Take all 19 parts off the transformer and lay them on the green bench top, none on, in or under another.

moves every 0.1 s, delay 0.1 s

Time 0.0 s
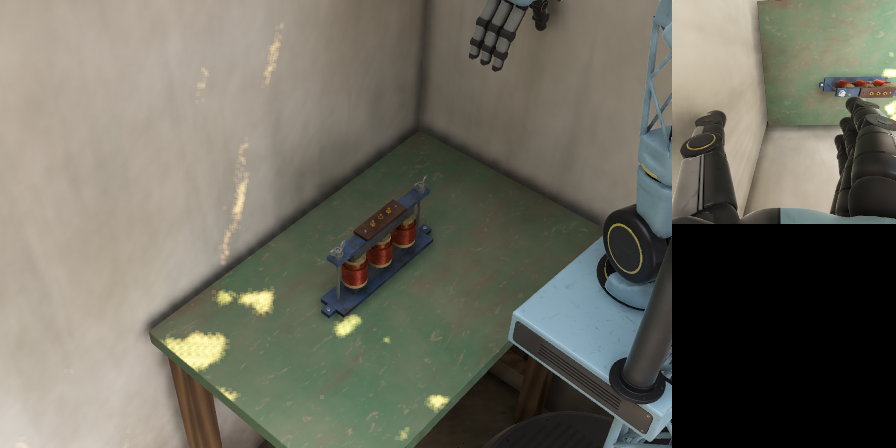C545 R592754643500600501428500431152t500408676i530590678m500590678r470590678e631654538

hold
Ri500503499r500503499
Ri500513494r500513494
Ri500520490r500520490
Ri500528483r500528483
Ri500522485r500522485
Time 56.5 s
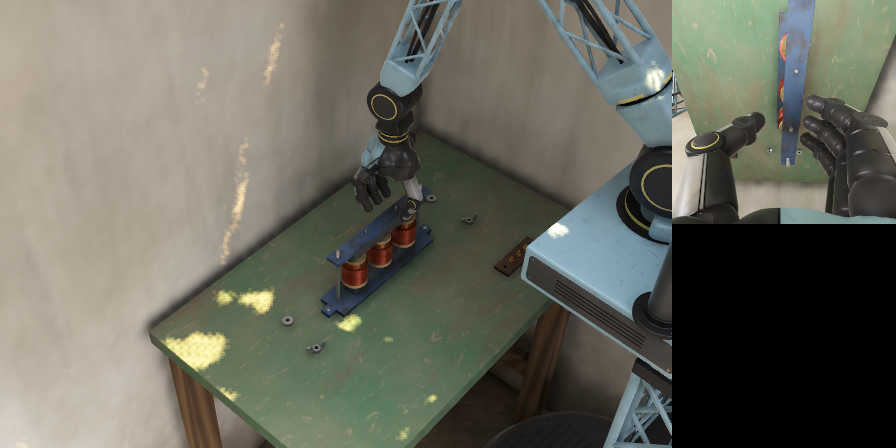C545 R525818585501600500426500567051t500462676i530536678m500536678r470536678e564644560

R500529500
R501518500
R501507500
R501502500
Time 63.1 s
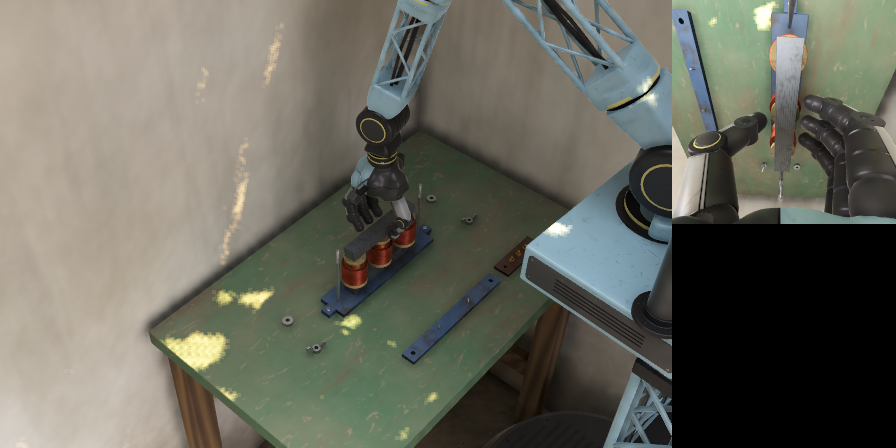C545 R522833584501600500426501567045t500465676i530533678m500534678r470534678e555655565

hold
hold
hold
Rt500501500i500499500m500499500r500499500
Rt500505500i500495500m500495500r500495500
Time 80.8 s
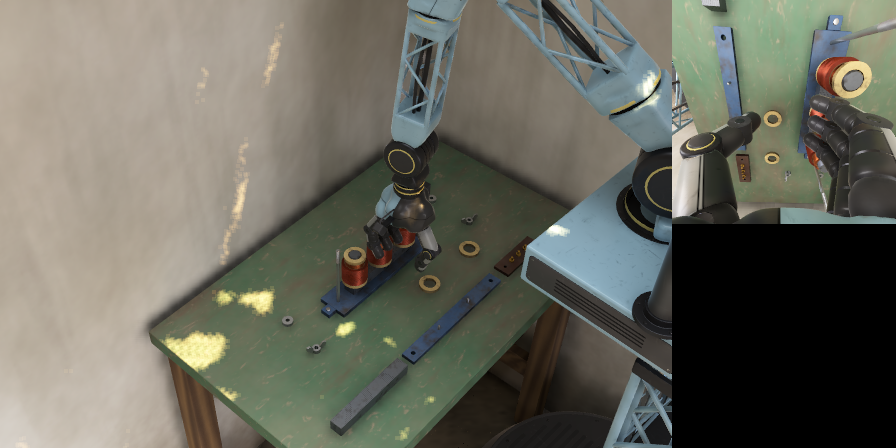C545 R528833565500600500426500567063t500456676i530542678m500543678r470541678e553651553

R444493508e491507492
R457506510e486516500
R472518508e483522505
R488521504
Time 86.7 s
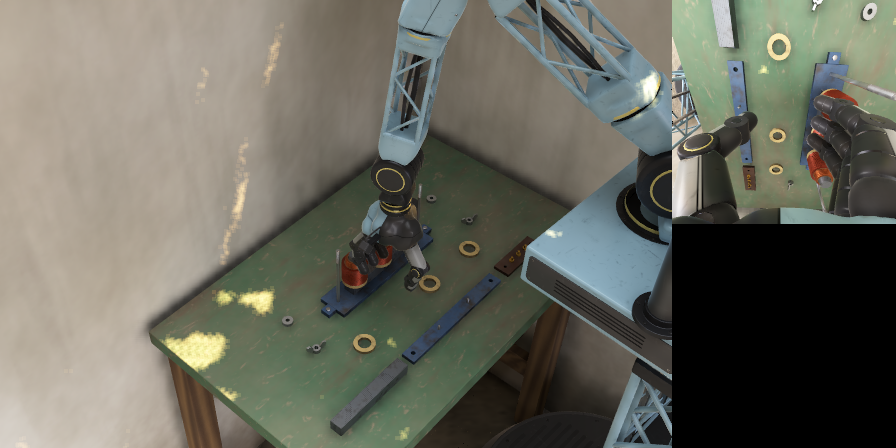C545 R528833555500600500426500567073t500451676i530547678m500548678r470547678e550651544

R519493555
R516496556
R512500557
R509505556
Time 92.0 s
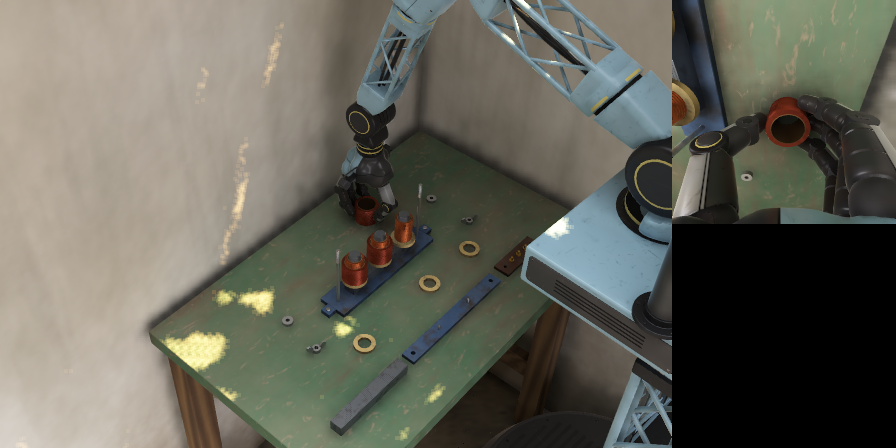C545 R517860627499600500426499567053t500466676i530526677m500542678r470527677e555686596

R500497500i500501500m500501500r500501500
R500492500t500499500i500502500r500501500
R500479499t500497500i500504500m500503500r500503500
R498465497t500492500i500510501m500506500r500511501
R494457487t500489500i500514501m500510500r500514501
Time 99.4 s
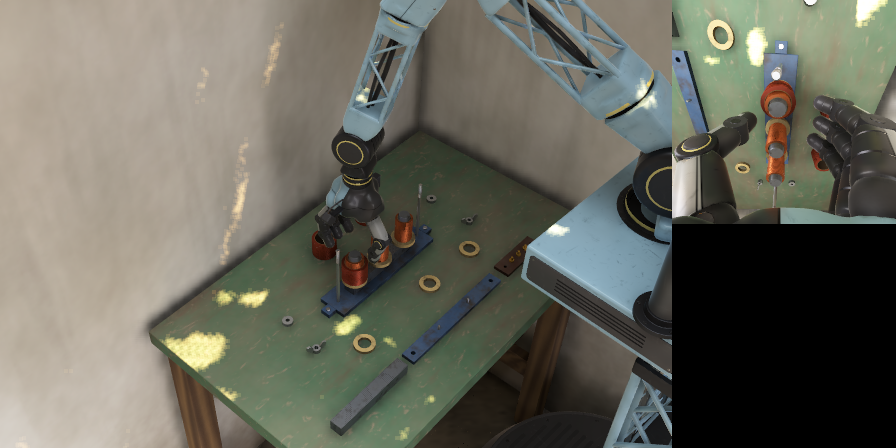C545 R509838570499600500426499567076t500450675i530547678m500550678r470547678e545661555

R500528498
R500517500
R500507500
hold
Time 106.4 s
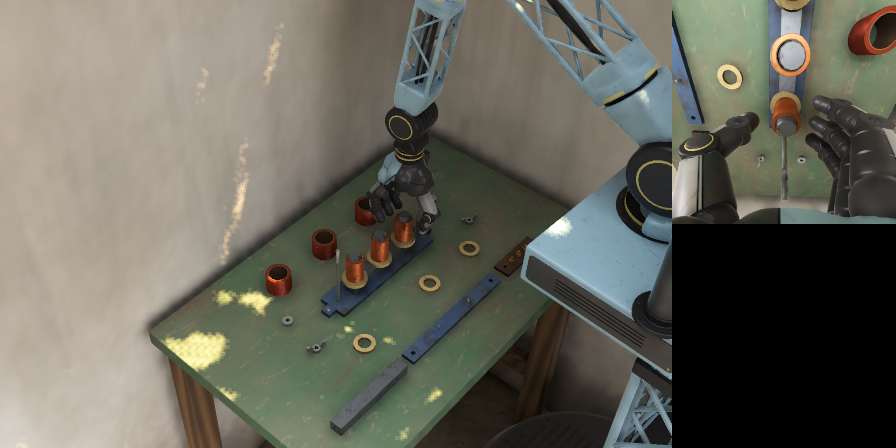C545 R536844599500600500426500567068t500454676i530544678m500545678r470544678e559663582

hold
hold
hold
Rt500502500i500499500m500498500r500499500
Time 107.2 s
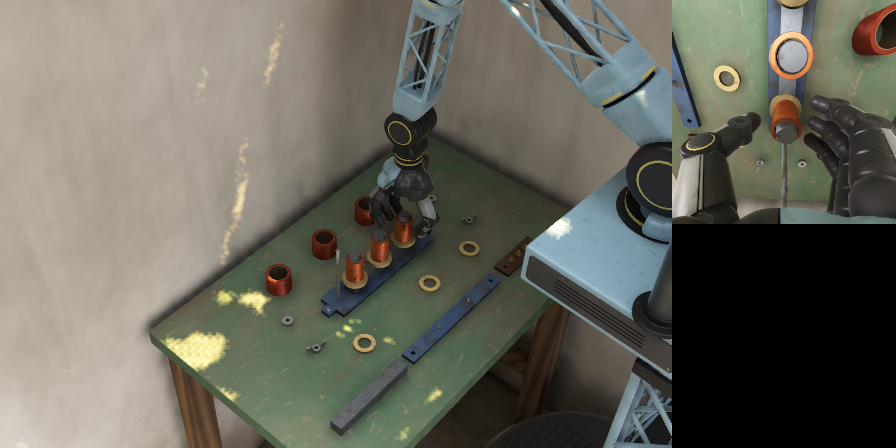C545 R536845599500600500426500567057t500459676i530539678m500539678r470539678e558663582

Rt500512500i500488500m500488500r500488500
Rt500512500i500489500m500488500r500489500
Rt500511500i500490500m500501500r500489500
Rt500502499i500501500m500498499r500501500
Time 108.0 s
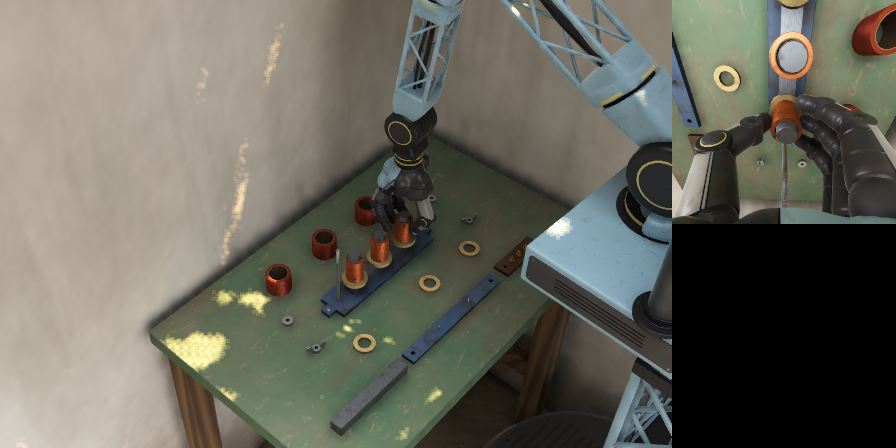C545 R536845599500600500426500567035t500473675i530524677m500531679r470524677e558663582

R500497500t500513496m500485496
R500493500
R500480501t500513496i500497500m500483496r500497500
R500466501
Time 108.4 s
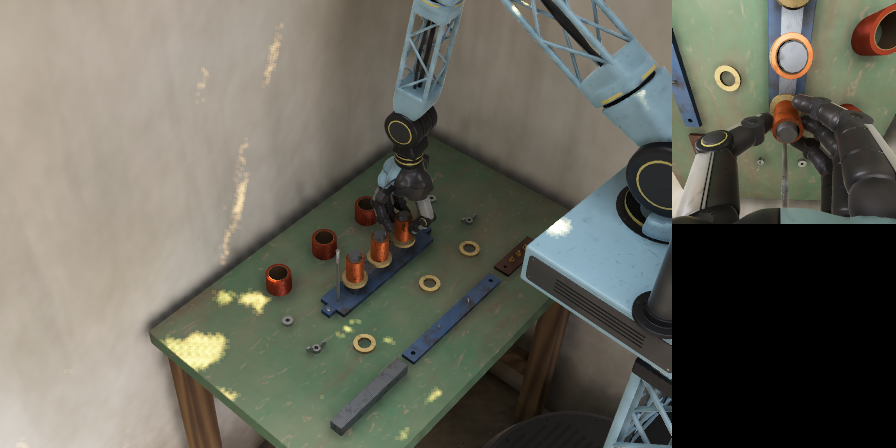C545 R537844599500600500426500567034t500474675i530518676m500532679r470518676e559663582

R500454500m500482496
R500448500
R499446501
R499450505t500513496i500499500m500480495r500499500e533467486
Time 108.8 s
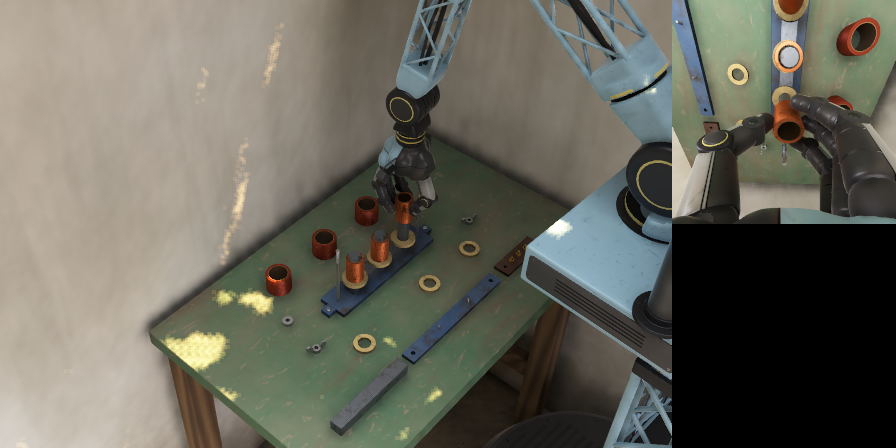C545 R536827599500600501426499567034t500476675i530516676m500533680r470516676e568649575

R497473521e522488504
R494499539e506511522
R491520549i500499499m500478494r500499499e495526534
R491525549499500500500e493530536
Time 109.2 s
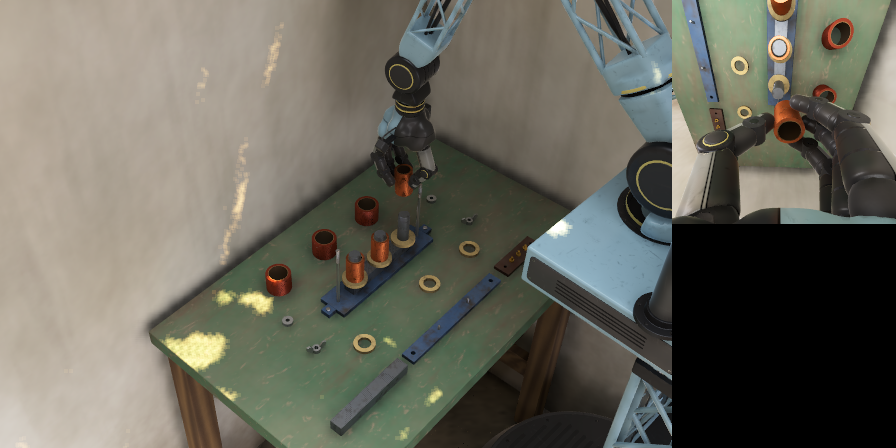C545 R535816607500600501426499567034t500476675i530516676m500533680r470516676e576643575

R493528545
R493530543
R493535540
R494538537
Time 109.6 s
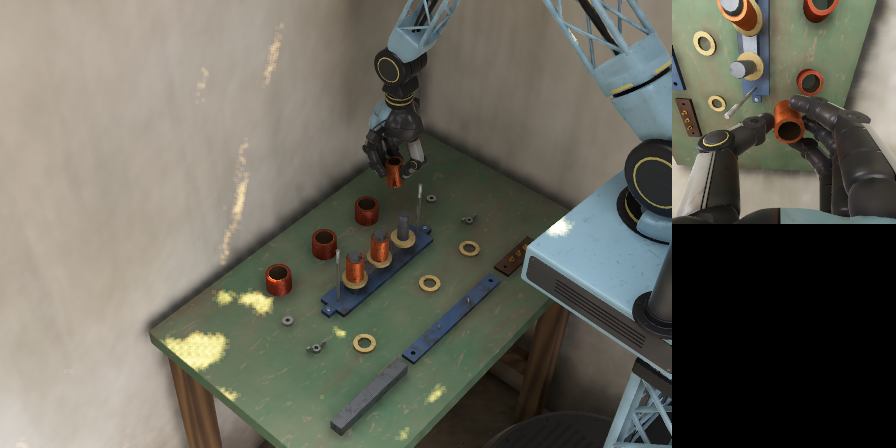C545 R532827626500600499426501567034t500476675i530515675m500533680r470515675e573657590

R495543531
R496545524
R497544514
R499539505
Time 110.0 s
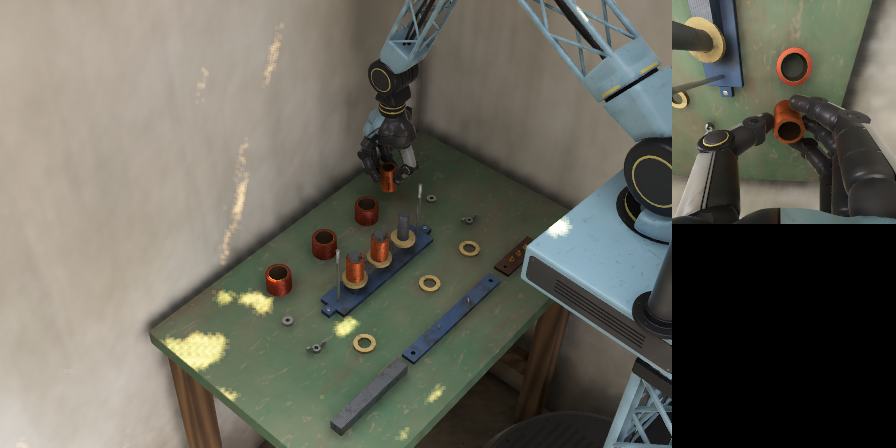C545 R530847640501600499426501567034t500476675i530515675m500533680r470515675e568677603

R500527500
R500516499
R500506499
hold
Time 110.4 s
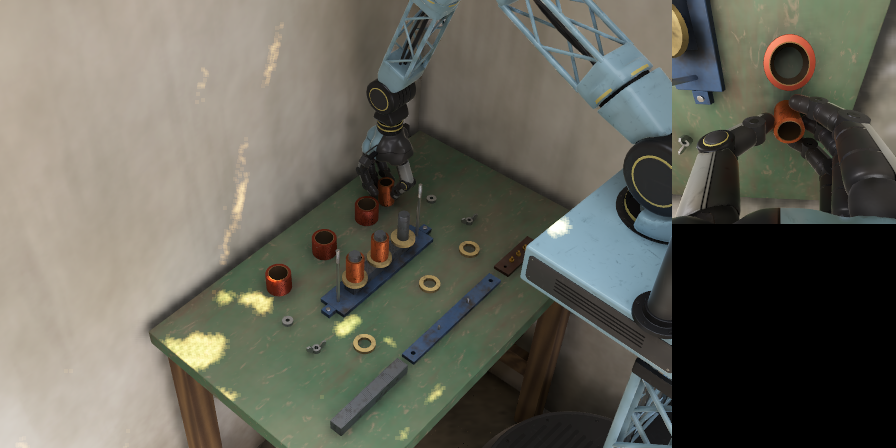C545 R529857641500600500426500567033t500476675i530515675m500533679r470515675e565684605

hold
hold
Rt500510497m500484496
R500501500t500503499m500494499
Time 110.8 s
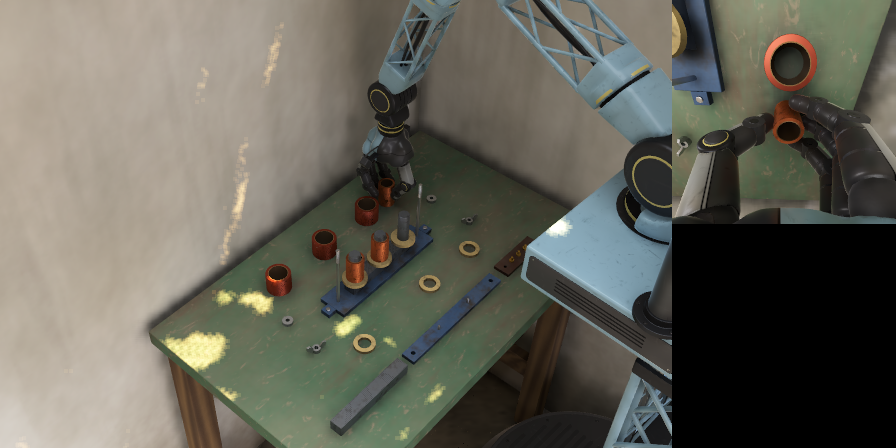C545 R529857641500600500426500567033t500476675i530515675m500533679r470515675e565683605

Rt500499500m500501500
Ri500501500r500501500
R500498499i500502500m500501500r500502500
R500492499t500499500m500501500
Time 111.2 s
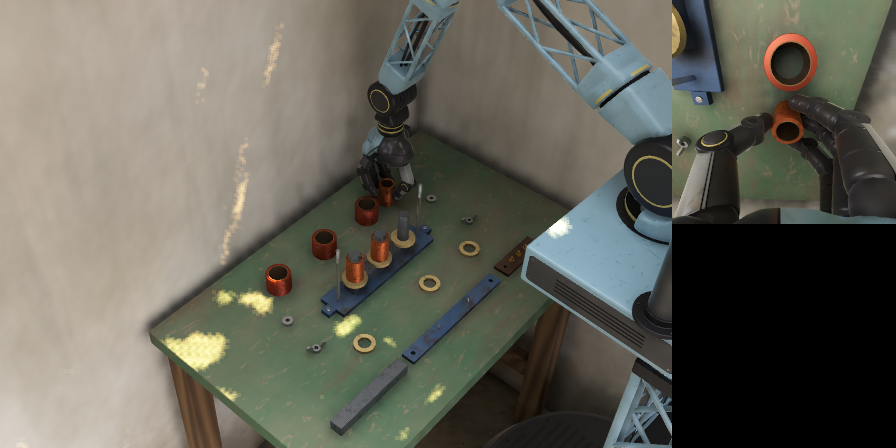C545 R529857641500600500426500567037t500474676i530515675m500534680r470515675e565684605

R498477498t500497500i500504500m500503500r500504500
R496464494t500493500i500511501m500506499r500511501
R488459481t500490500i500516502m500507499r500514502
R482465465t500488500i500518502m500508499r500518502
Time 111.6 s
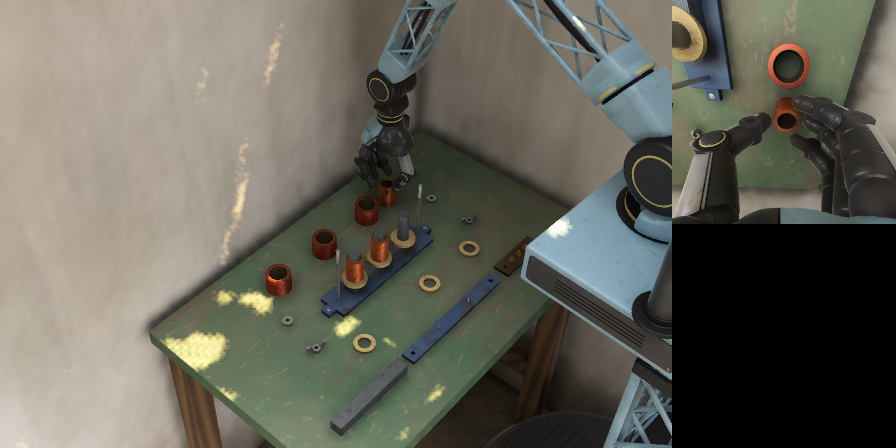C545 R528844637499600500426500567048t500468676i530525676m500539679r470525676e567673600

R478474453i500513502m500504499r500514502
R481480447i500508501m500501499
R487485444m500498500
R492487443m500497500
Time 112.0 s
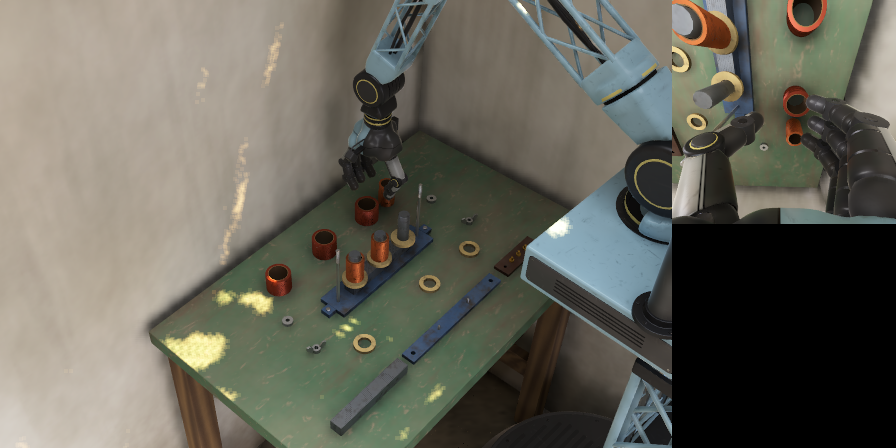C545 R520835617500600500426499567060t500460676i530538678m500543678r470538678e561663585

R498491442m500497500
R503493442m500497500
R509497442
R512503446
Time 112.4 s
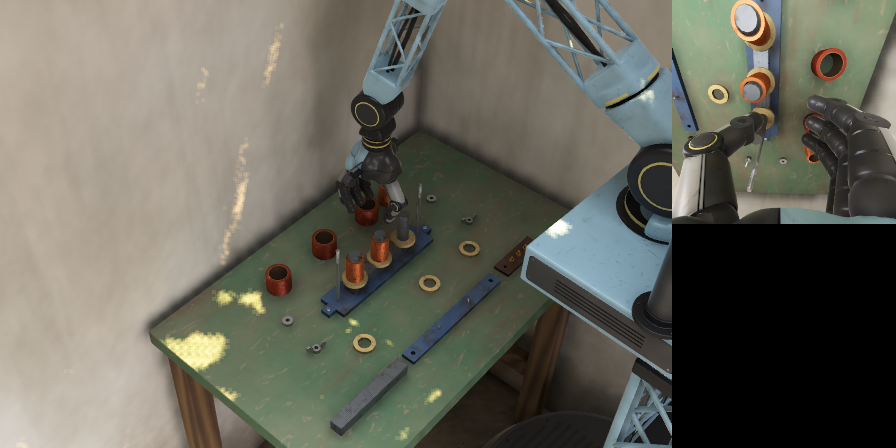C545 R520832593499600500426499567057t500459676i530538678m500540678r470538678e557656571

R510520465
R504533486
R501532499
R500520501
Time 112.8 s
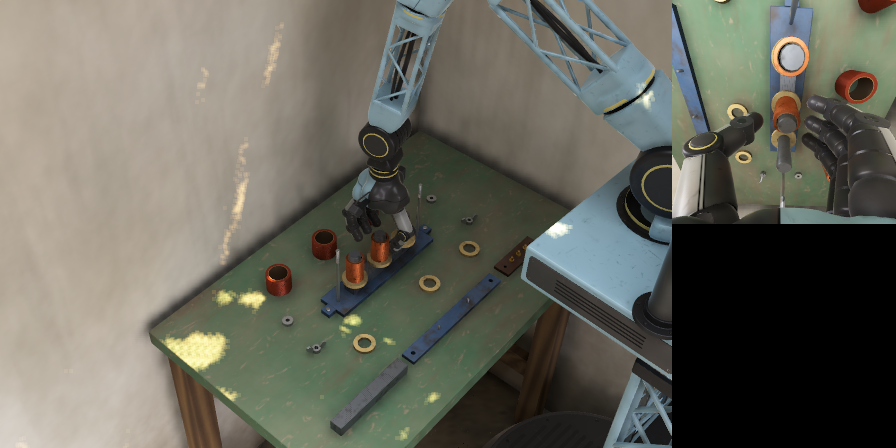C545 R523843584500600500426500567056t500459676i530538678m500539678r470538678e550662569

R501507500
hold
hold
hold
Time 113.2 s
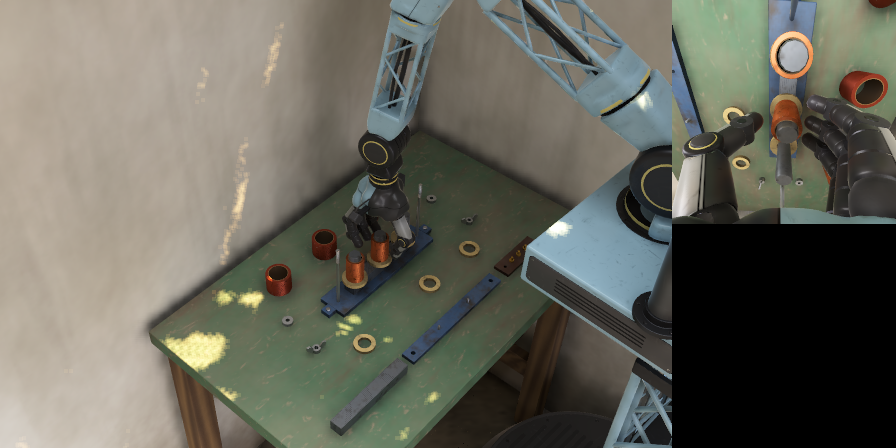C545 R523845584500600500426500567056t500459676i530538678m500539678r470538678e550664570

Rt500501500i500499500m500498500r500498500
Rt500505500i500495500m500495500r500495500
Rt500508500i500492500m500491500r500492500
Rt500511500i500490500m500489500r500490500
Rt500512500i500489500m500488500r500489500
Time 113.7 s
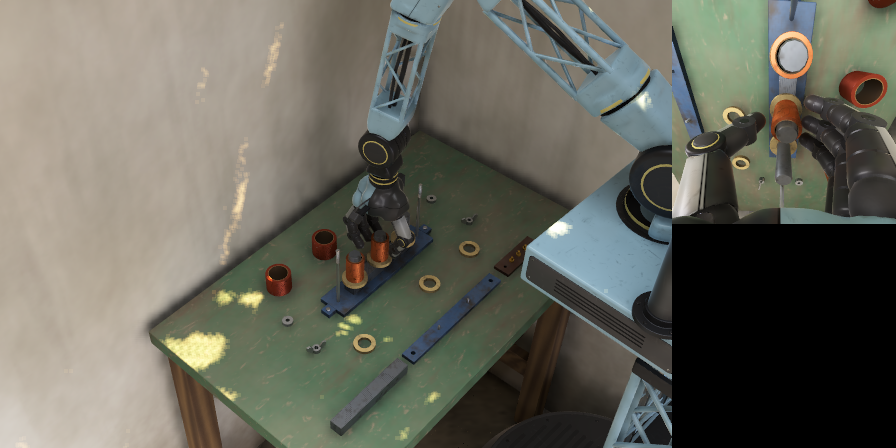C545 R523845584500600500426500567046t500464676i530533678m500533678r470533678e550664570

Rt500512500i500489500m500500499r500488500
Rt500500499i500501500m500498499r500501500
Rt500504498i500502499m500494498r500501499
Rt500508496i500500498m500489497r500499498
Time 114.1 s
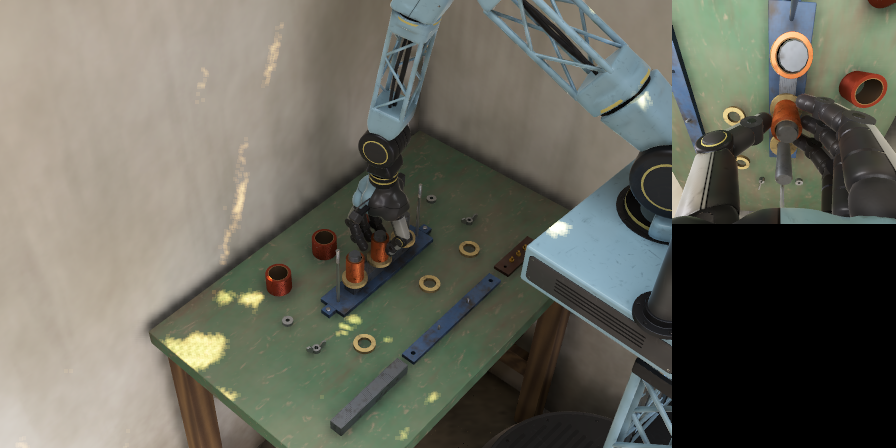C545 R523845584500600500426500567037t500471675i530526678m500532678r470525678e550664570

Rt500513495i500495498m500488497r500495498
Rt500512496
R500497500t500513496i500495500m500486497r500496499
R500493500
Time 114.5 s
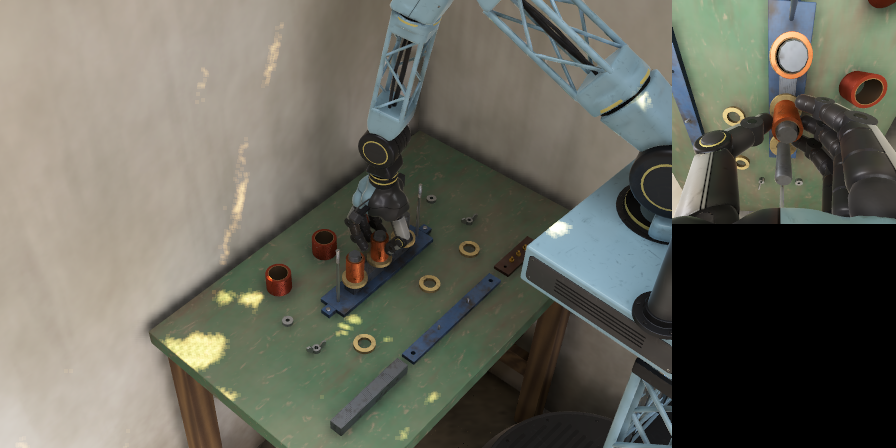C545 R523845584500600500426500567034t500474674i530522676m500532678r470521676e550664570

R500479500m500484497r500497500
R500465500i500498500m500483496
R500451500r500498500
R500445501
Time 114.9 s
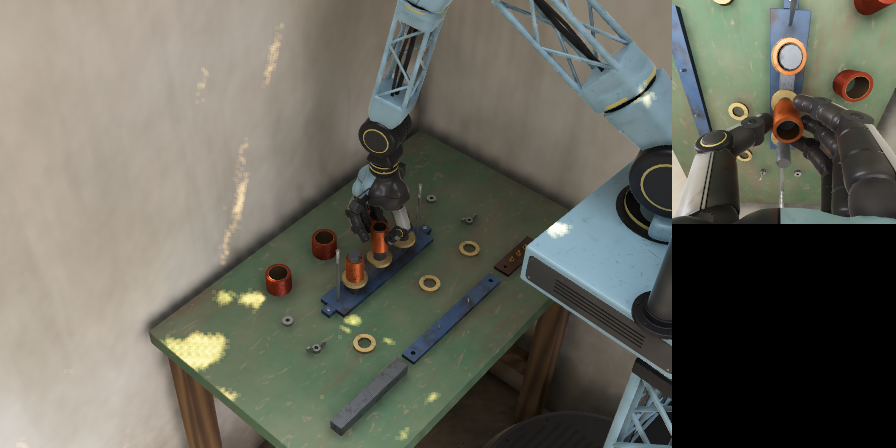C545 R523835584499600500426500567034t500475674i530519676m500532679r470518676e553658567

R500446503
R500456508
R494486520t500512497i500499500m500482496r500499500
R486516533
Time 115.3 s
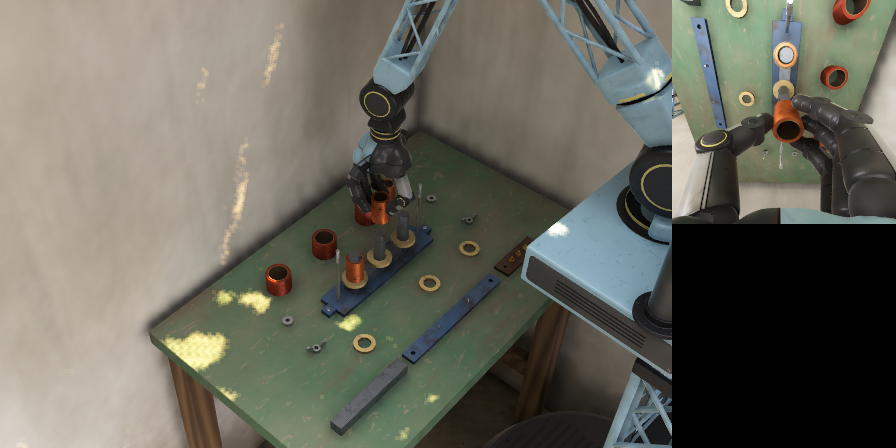C545 R522815587499600500426499567034t500475674i530518676m500532679r470517676e566643562

R479535540
R476536539t500512496i500499500m500480495r500499500
R476536534
R476538531
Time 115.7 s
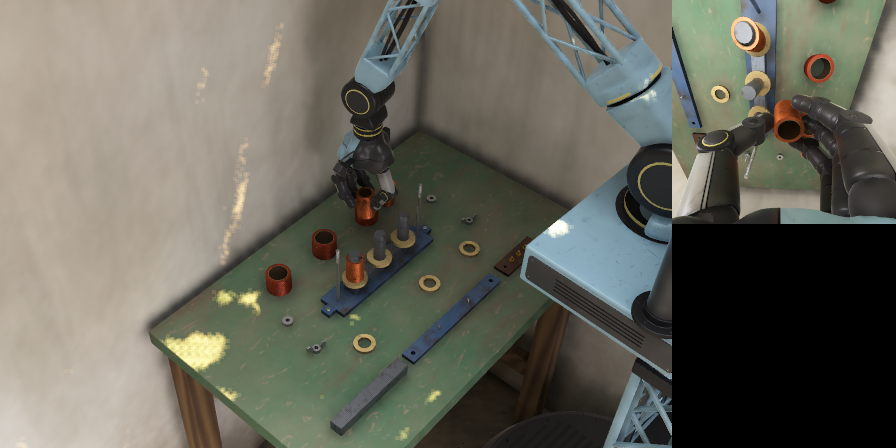C545 R514828601501600499426501567034t500476675i530517676m500533680r470516676e560654572

R477544528
R481546523t500513496i500499500m500479494r500499500
R488545515
R493540508
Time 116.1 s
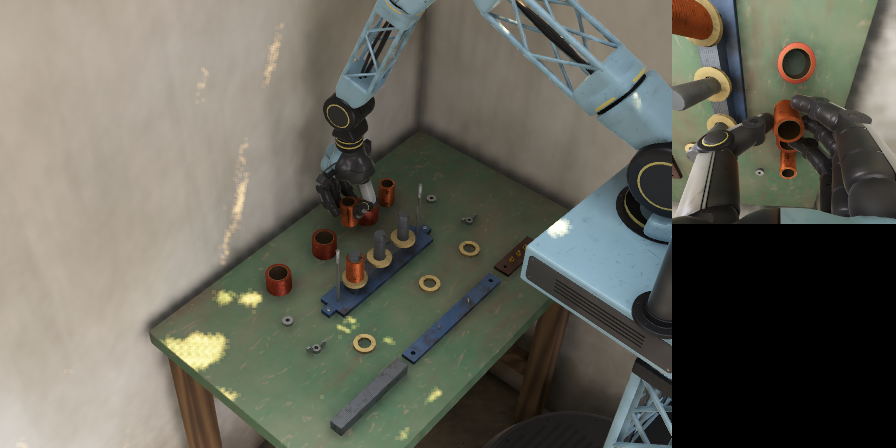C545 R506846612501600499426501567034t500476675i530517676m500533680r470516676e551673582

R498528503
R499516501
hold
R501502499
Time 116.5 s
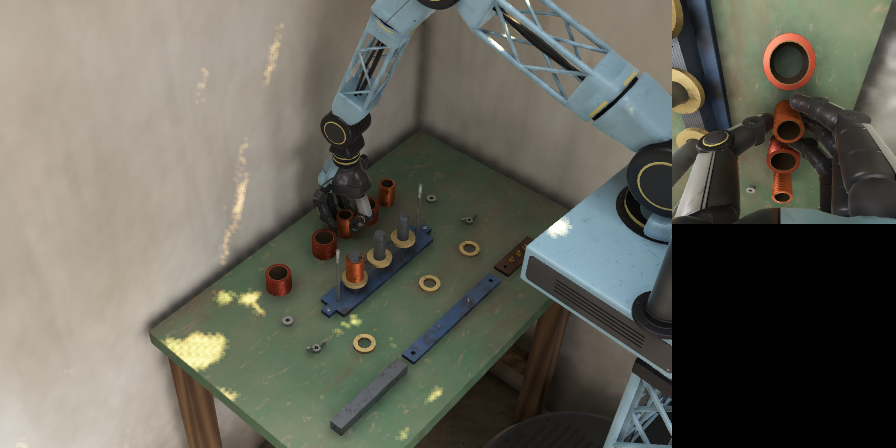C545 R504856613500600499426500567034t500476675i530516676m500533679r470515676e547683585

hold
hold
Rt500510497m500484496
R500501500t500503499m500494499
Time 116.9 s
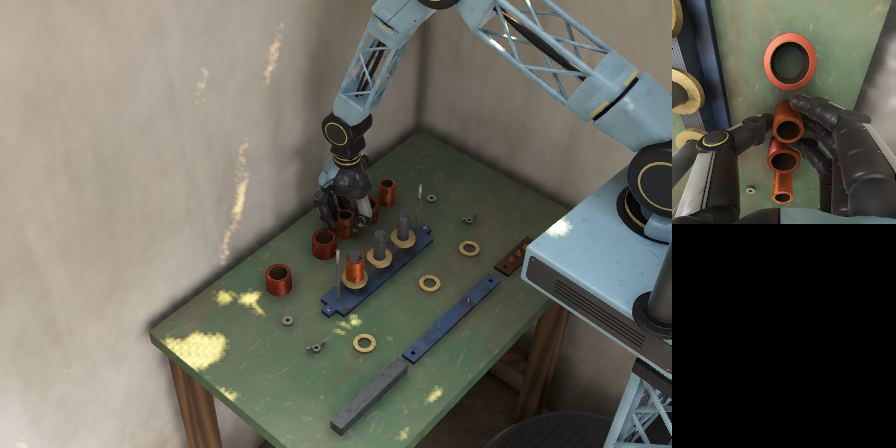C545 R505856613500600500426500567034t500475675i530516676m500532679r470515676e547683585

Rt500499500m500501500
R500500500i500501500r500501500
R500498500i500502500m500501500r500502500
R500492499t500500499m500501500
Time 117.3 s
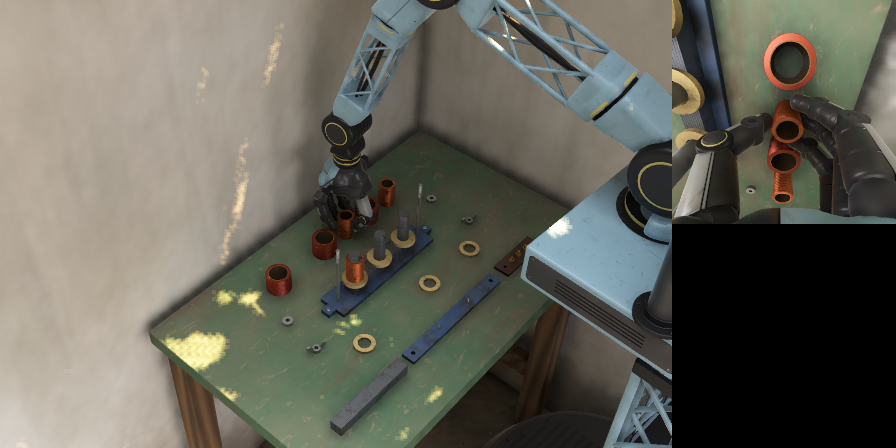C545 R504856613500600500426500567037t500473676i530517676m500534680r470516676e547683585

R500479498t500497500i500504500m500503500r500504500
R501466495t500493500i500510501m500506499r500510501
R502459482t500489501i500515502m500507499r500516502
R504462467t500488500i500517502m500508499r500518502
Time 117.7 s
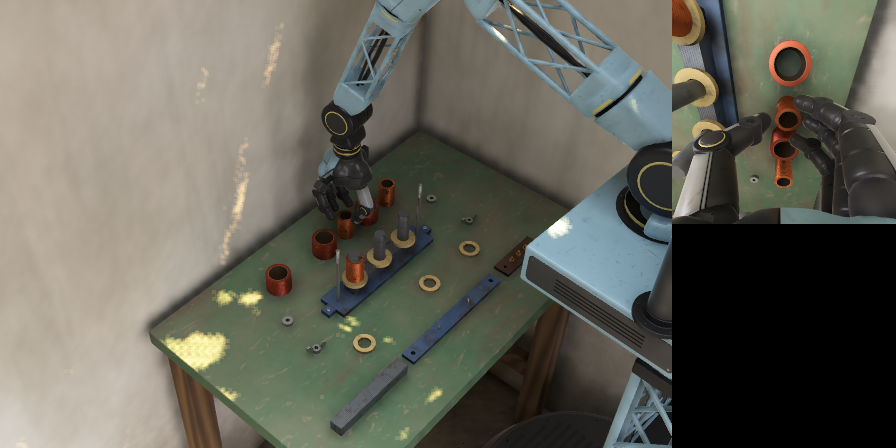C545 R505847612499600500426500567045t500470676i530523676m500538679r470522676e549677583

R504470455t500491500m500504499
R505478450i500507501m500501500r500508501
R506485447m500498499
R506490445i500502500m500497500
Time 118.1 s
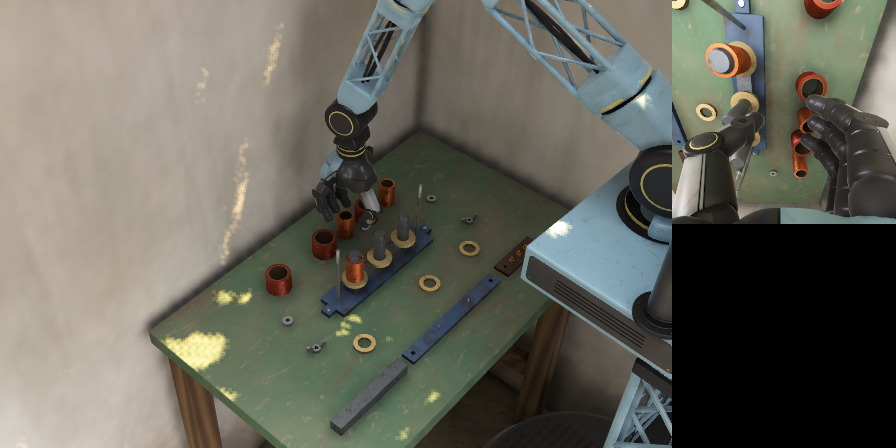C545 R507835591499600500426499567060t500459676i530538678m500543678r470538678e551661567

R506497444m500497500
R505505448m500497500
R504519464
R502528482
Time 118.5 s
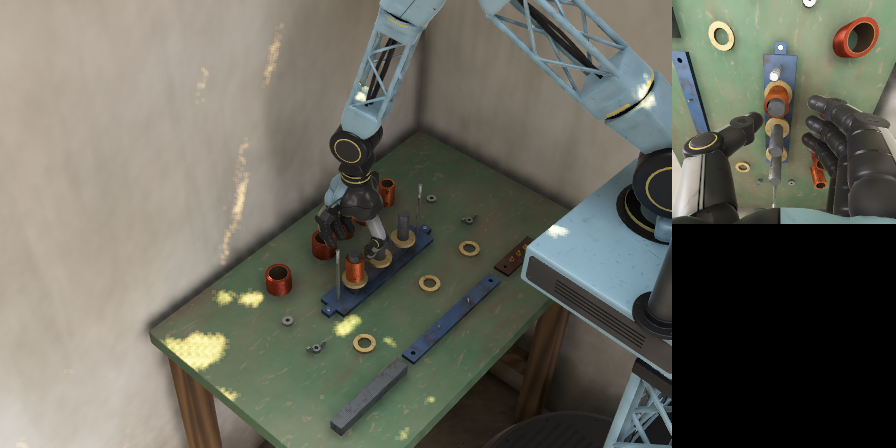C545 R509835572499600500426500567057t500459676i530539678m500540678r470539678e548658557

R502527495
R501517499500500500500
R500507499
hold
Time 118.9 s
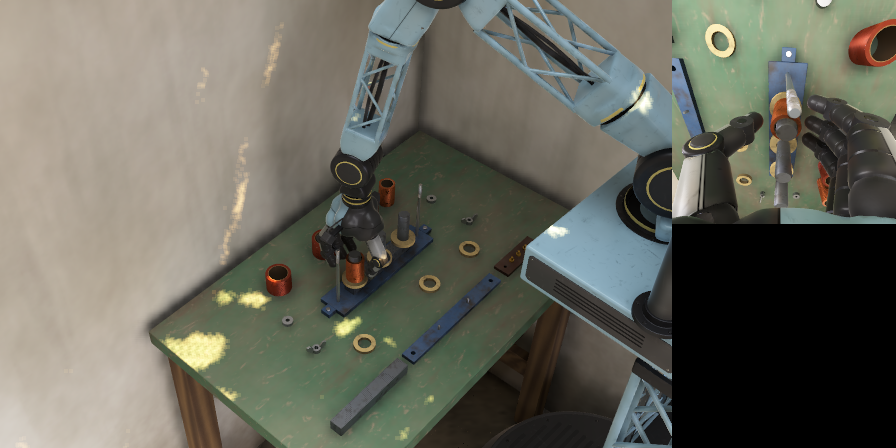C545 R509844569500600500426500567057t500459676i530539678m500539678r470539678e542665555

hold
R501500501
hold
hold
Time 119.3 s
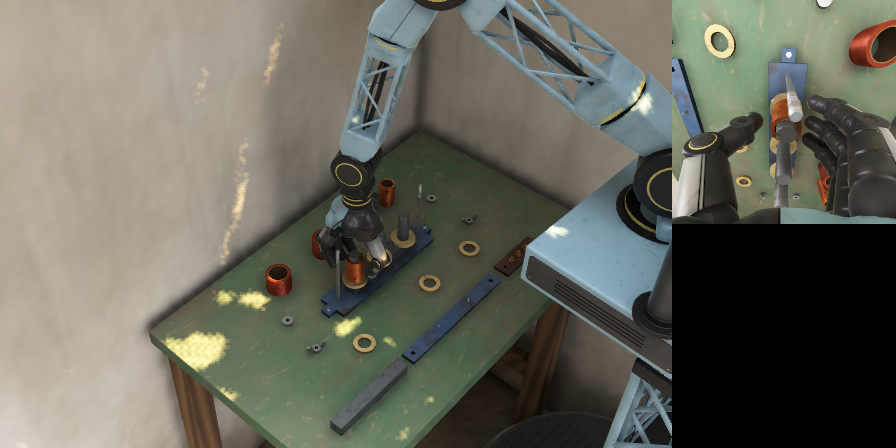C545 R509845569500600500426500567057t500459676i530539678m500539678r470539678e542665555

Rt500503500i500496500m500497500r500496500
R500500500t500507500i500493500m500493500r500493500
Rt500510500i500490500m500490500r500490500
Rt500512500i500489500m500489500r500489500
Rt500512500i500488500m500488500r500488500
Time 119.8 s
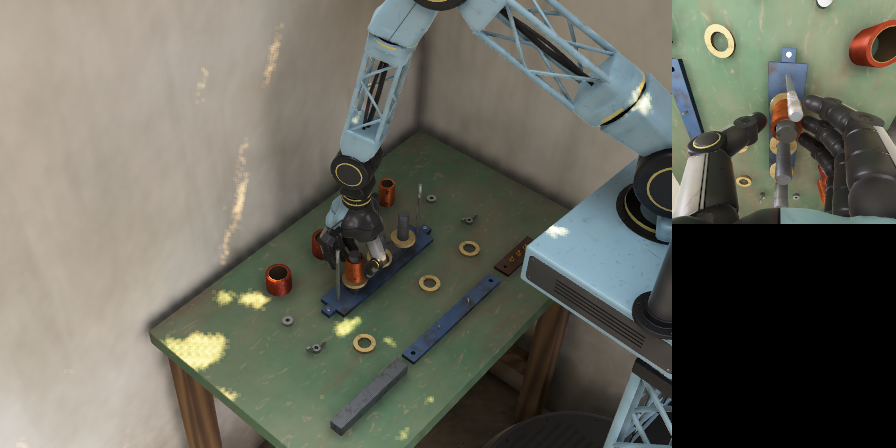C545 R509845569500600500426500567040t500468676i530530678m500531678r470529678e542666555

Rt500508500i500493500m500499500r500498500
Rt500502499i500501499m500497499r500500499
Rt500507496i500500498m500494497r500499498
Rt500512495i500497498m500489497r500494498
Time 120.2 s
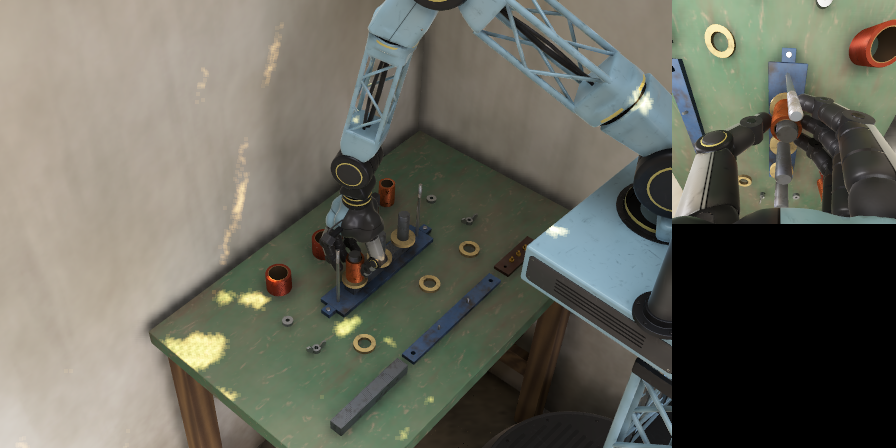C545 R509845569500600500426500567037t500472676i530524678m500532679r470525678e542665555

Rr500495498
R500498500t500513496i500495499m500486497r500494499
R500496500i500496499
R500486500m500484496
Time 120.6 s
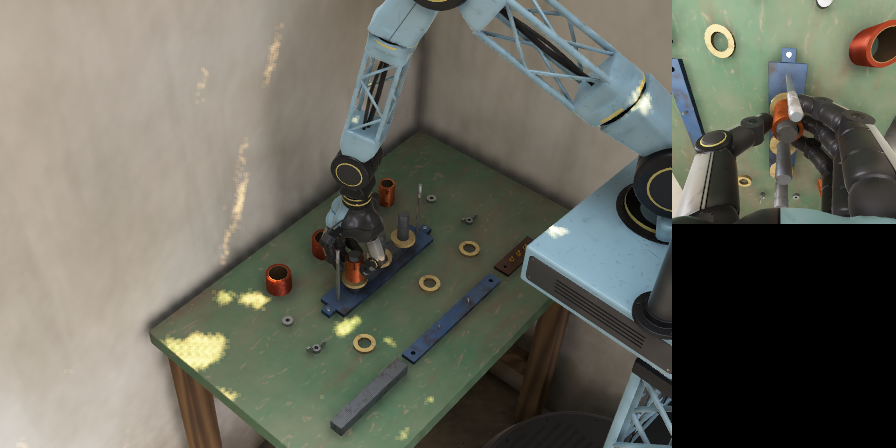C545 R509844569500600500426500567034t500474675i530519676m500532679r470518676e542665555

R500472500t500512496i500497500r500498500
R500457500m500483496
R500448500
R498445500
